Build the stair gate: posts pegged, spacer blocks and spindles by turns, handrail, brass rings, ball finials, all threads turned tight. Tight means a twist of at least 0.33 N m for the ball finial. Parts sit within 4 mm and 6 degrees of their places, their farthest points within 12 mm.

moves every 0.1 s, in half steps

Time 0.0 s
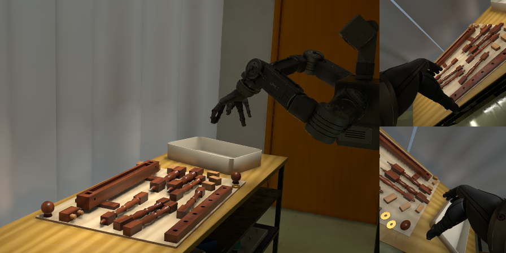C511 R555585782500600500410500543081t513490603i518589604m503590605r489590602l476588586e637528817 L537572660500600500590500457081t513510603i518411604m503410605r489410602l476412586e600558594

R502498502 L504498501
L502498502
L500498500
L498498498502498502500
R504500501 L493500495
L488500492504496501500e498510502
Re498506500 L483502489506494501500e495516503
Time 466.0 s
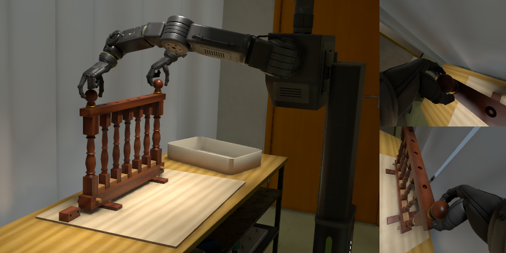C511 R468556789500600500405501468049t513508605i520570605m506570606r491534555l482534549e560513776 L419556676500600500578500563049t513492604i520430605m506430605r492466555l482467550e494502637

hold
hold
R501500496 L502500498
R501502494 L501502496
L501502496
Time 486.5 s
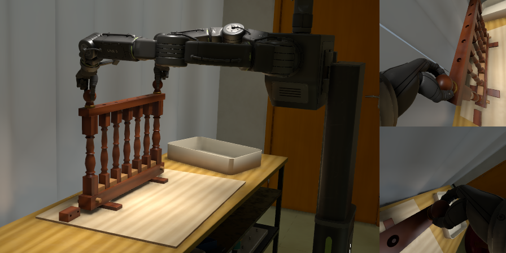C511 R467558789500600500495501600034t513515604i520562605m505562605r492533549l482533544e545504757 L418558675500600500539500408033t515484604i520439605m505438606r492466549l482466544e491514617

hold
R508494500500498502500t501519496i499490498m500492498 L507494496500498500500t498483496i499510498m500511497r500500499
R508494500500494502500t500503500i500498500m500498500r500499501l500499501 L507494496500494500500t500497500i500502500m500502500r500501501l500501500
R508494500500480500500t500499500i500501500m500501500 L507494496500480500500t500501500i500499500m500499500l500501501
R508494500500454500500t500499500i500502500m500501500 L508494498500454500500t500501500i500498500m500499500e505478474
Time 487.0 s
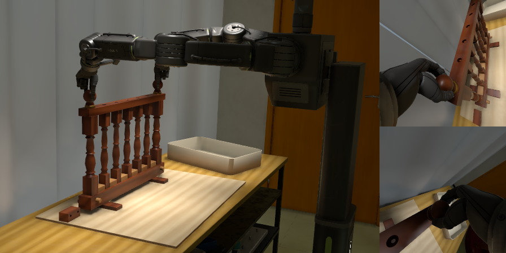C511 R467558789500600500493500600038t513513605i520563606m505562606r492533549l482533544e546503758 L418558675500600500541500409036t515486605i521438606m505436606r492467548l482466544e491513616

R506496499500424500500t500500499i500502500m500502500e550472559 L508494498500424500500t500501500i499498500m500499500e507460468
R506496499498392500500t499499500i500502500m500503500 L510496500500394500500t500502500i499498500m500498500e509436477
R508498498498370500500t499495500i500506500m500507500r500500501l500500501 L511496502502372500500t500506499i499494499m500494499r500500502l500500501e508426508
R508498498498354500500m500507499r500500502l500500503 L509498502502356502500t499505499i499493499m500495499r500500503l501501502
R506498499498348502500t500497500m500504499r500500504 L504498501502348502500t499503500l501502503e502456575
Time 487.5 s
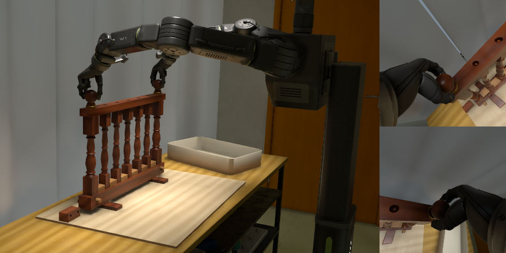C511 R468557788502600499430502572049t513508605i520570606m505570606r492533550l482533545e559499773 L419558675501600499590498456048t514491604i520431605m505431606r492467550l482466545e493501612

R502498502498346502500t500499500i499500500l501499502 L500498500501346504500i500498501r500501502l501501504
R500496502499352504500t500501500i500499500m500499500l501500501 L498496500499350504500i500501501r500499503l500500503
R500496502499368506500i500499500r500500502l500500501 L500496500499366504500t499499500r500499503
R502498502499390506500l500500501 L504498499498390502500l500500501
R503500497499428504500l500500502 L508498498500428500500l500500501
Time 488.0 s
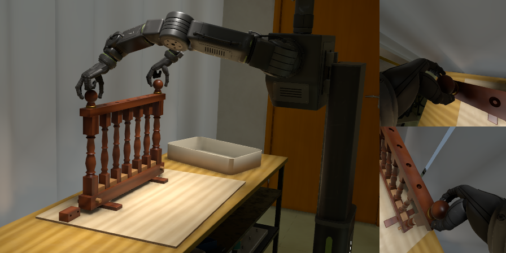C511 R468557789502600501401502484049t513508605i520570606m505570605r492533554l482532548e563511778 L418557675500600500587500549049t513492604i520430606m505430605r492466554l482467549e493500632

Rr499501501 Lr500500501
L509500496500484498500
Rr500501501
R505496495500498500500r500500501 L505500497
R503498497 L504500499
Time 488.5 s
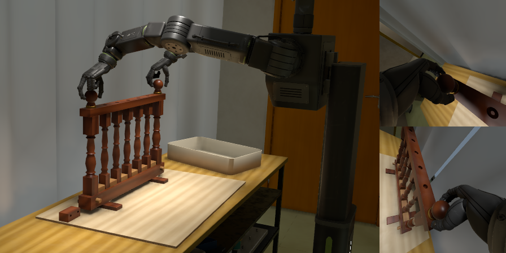C511 R468557789500600500405500468049t513508605i520570606m505570605r492534555l482532550e560513776 L419557675500600500578500563049t513492604i520430606m505430605r492466555l482467550e494502638

hold
hold
hold
hold
hold
R505496495 L505496495
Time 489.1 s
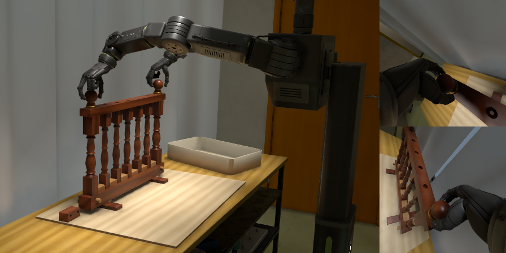C511 R468557789501600500405501467049t513508605i520570606m505570605r492533555l482532550e560513776 L419557675501600500578500563049t513492604i520430606m505430605r492466555l482467550e494503638

R505496495
hold
hold
L503498497t500499500
R505498497500502500500t500505500i500495500m500495500 L503498497500502502500t500495500i500504499m500505500
R505498497500504500500 L503498497500504502500e501496506
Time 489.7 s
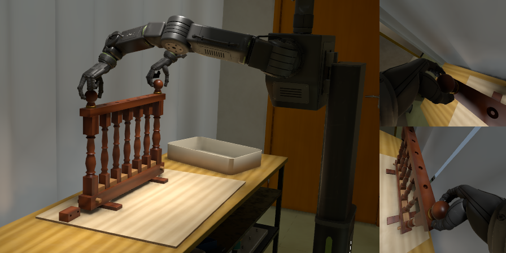C511 R468557789501600500405501468045t513510605i520568606m505568605r492533555l482532550e560513776 L419557675500600500578500563045t513489604i520432605m505432605r492466555l482467550e494502638

R505498497500506500500i500495500m500495500 L503498497500506500500t500495500i500504500m500505500
R505498497500512500500t500504500i500495500m501501500 L503498497500512500500t500499500i500505500m501505500
R506498499500534500500t500501500i500499500m501500500 L505498497500534500500t500501500m501505500
R504498499500564500500t501511499i499494499m500494499r500500499e522468516 L503498497500562500500t500495500i500502500m500502499
R505498497500598500500t502522495i498489498m499488497r500500497l500500498 L505498497500596500500t501482497i500506499m500506498r500500498l500500498
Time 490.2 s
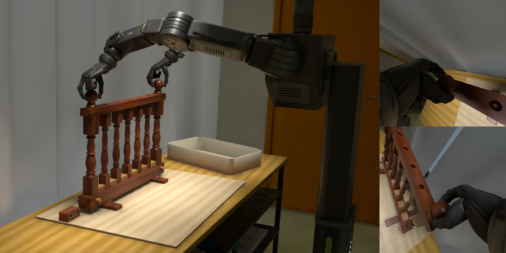C511 R468557789501600500401501483040t512513605i520565606m506567605r492533555l482532550e563511778 L419557675500600499587500550041t513489604i520435605m505437606r492466555l482467550e493499633

R505498495500622502500t503530491i498485496m499485495l501500498 L505498497502624500500t502470493i499511498m499510496l501500498
R505496495500640502500t503528492i498485497m500486496 L505498495502642500500t501469491i499513497m500513496r500500497e498510388
R503496495501650504500t503528491i498483496m500484496r500500498l501501498 L505496495502652500500t501470491i498515497m500515496l501499498
R502494498501654504500r500500498 L503496495502652502500i499516497r500500498
R502494500503654503500r500500498l500500498e410492405 L502494498503650503500r500500498l500500498
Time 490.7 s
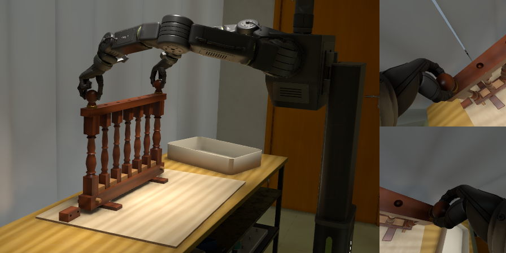C511 R468558788501600499434502575035t513516604i520563605m505565605r492533551l483533546e561499774 L419558675502600498587498451036t514484604i520436605m505437605r492466552l483467547e493502612

R502494502502640502500r500500498l500500498 L500494498505636503500m500515495r500500498l500500498
R504494499502620502500 L500494498505618503500
R506494499502584500500t502529491r500500498l500500498 L504496499504584501500r500500498l500500498
Rt502527492i499487497m500487496r500501498l500501498 L508496498504550501500
R512494497500520500500t501521495i499490498m500490497 L510494500
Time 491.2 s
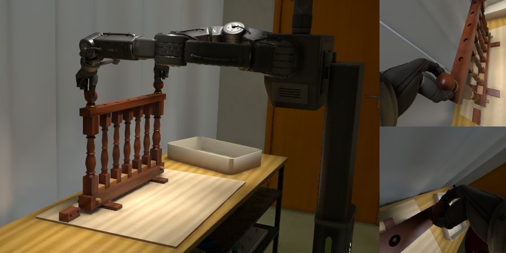C511 R467558789500600499492501600035t513515604i520562605m505564605r492534549l482533544e546503758 L418558675500600499541499409035t514484604i521436605m506437605r492466549l482467544e491513615

Lr499499498l500499499
Rr500501499l500501499
Rt502523494i498489498m500488497
Rt502526493i498487497m500487496
Rt502521495i498489498m500489497r499501499
hold
R508494500 L511492502
R511492502r500501500 L513490503
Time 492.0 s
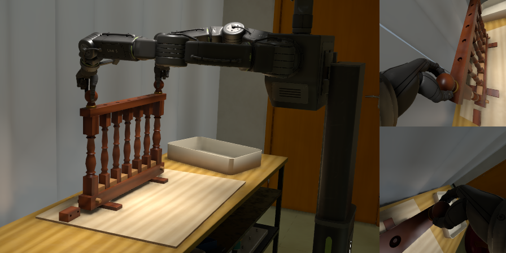C511 R467558789500600499495501600036t512515604i520563605m506565605r491536547l482535542e546503757 L418558675500600500538500408035t513484604i521436605m506437605r491465548l482466543e491513616

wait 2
Rt502523494i499488497m499488496
Rt502521495i499489498m499489497
hold
Rt502524493i498488497m500487496
R510494498502498502500t501513498i499494499m500493499 L508492500500496502500t501485497i498508499m500508498r500499500
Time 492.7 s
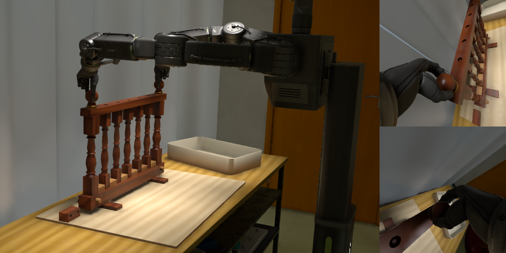C511 R468558789500600499495501600036t512515604i521563605m505565605r491536547l482535542e546503758 L419558675500600500538500408035t513485604i521436605m506437605r491465548l482466543e491513615

R510494498502494502500t500499500i500499500m500499500 L508492500500492502500t500499500i500501500m500501500r500500499
R510494500500476502500i500501500m500501500 L508492500500476500500t500501500i500499500m500499500r500501500
R510494500500450500500t500499500i500501500m500502500e530480536 L508492500500450500500t500501500i500498500m500498500r500501500e502474479
R508496500500418500500t500499500i500502500e552474560 L506494501500418500500t501500500i500498500m500498500e507454476
R508498500500388500500t499499500i500502500m500503500e568478575 L506496501500388500500t501501500i500497500m500498500r500499500
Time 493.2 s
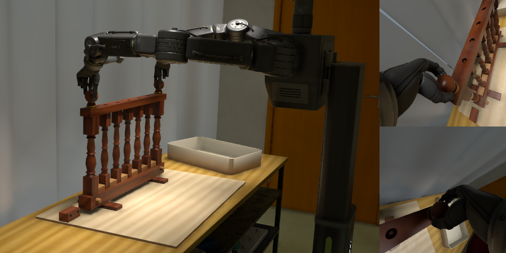C511 R468557789500600500473500596042t513512605i521566606m505567606r491536547l482535542e551499764 L419557675500600499558499419042t512488605i521433606m506433606r492466548l482466543e492509612

R506500501498366500500t499495500i500505500m500504500r500498502l500499503 L507500503500368500500t501506500i500494500m500494500r500500502l500501503
R506500501498352500500i499505500m500502500r500498503 L505500503502354502500t500504500i499496500m500494499r500500504
R504500501498348500500t500497500r500498506l500498505 L502498502501348504500i499499500m500496499
R502498502498348502500i499501499l500499503 L500496500501346504500t499500500m500500499l500500504e499486607
R502496502499356504500t500501500i500499500 L500496498499354504500m500502500r500500502
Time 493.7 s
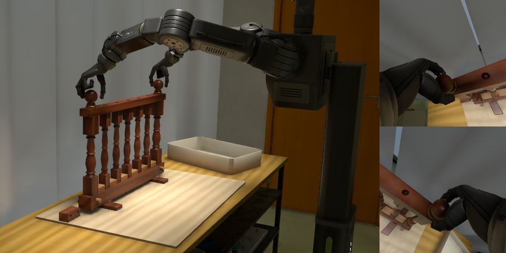C511 R469557789503600500406503533051t512508605i520572606m505570606r492534552l481533547e565503778 L419557676502600500600498501051t513492605i520430606m506428605r492466551l482467547e493498620

R502496502499372506500t500501500m501500499r500500502l501500501 L502498498498370502500l501500503
R502498500499398506500i500498500r500500502l501500501 L504498499498398502500t500499500r500500502
R503500497499436504500l501500501 L508500498498434500500r500500502
R505500495498466502500l500500501 Le507516552
Rr500500501l500500502 Lr500500502
